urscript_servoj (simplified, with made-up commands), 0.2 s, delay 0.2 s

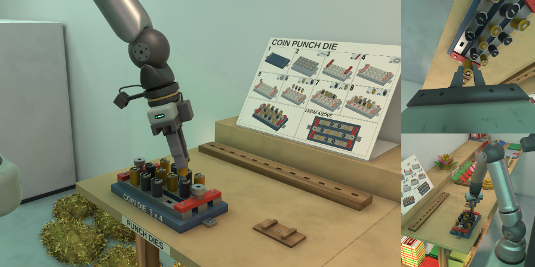R joints 18 20 -27 127 19 20 -7, 367 -311 125, 17 -22 -96, 80 61 0, 22. Torso joints 474. Base. Camera -116 -861 405, 67 69 -29, 72 -69 1
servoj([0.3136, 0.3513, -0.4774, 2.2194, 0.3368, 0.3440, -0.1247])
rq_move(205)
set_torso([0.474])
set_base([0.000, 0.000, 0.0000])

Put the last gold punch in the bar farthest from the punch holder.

servoj([0.4426, 0.3818, -0.3549, 2.3143, 0.4220, 0.2083, -0.2360])
rq_move(255)
set_base([0.000, 0.000, 0.0001])
